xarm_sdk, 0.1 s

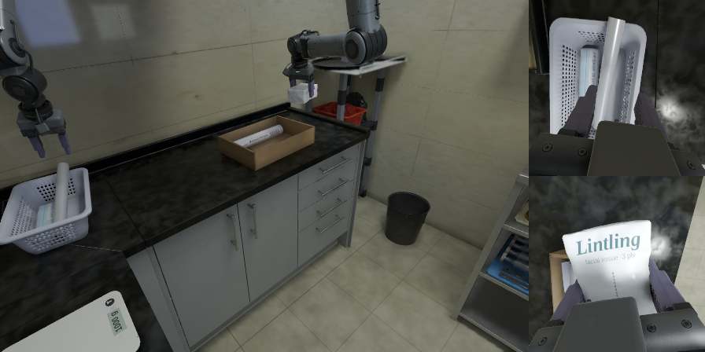R 403 -191 1016, 20 -13 -97, -54 -84 0, 74. L -113 593 1020, 21 23 -95, 46 -88 -11, 52. Base. Camera -845 -52 1338, 86 4 -51, 1 -100 -6
right.set_servo_cartesian([403.3, -191.2, 1016.5, 180.0, -13.7, -32.9])
right.set_gripper_position(665)
left.set_servo_cartesian([-112.8, 592.8, 1020.3, -173.5, -16.8, 25.6])
left.set_gripper_position(474)
base.move(0.0, 0.0, 0.0)

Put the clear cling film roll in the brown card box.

right.set_servo_cartesian([405.7, -192.7, 1017.8, 179.9, -13.9, -32.9])
right.set_gripper_position(642)
left.set_servo_cartesian([-110.9, 591.7, 1019.2, -173.6, -16.8, 25.7])
base.move(-13.5, 4.2, -0.4)
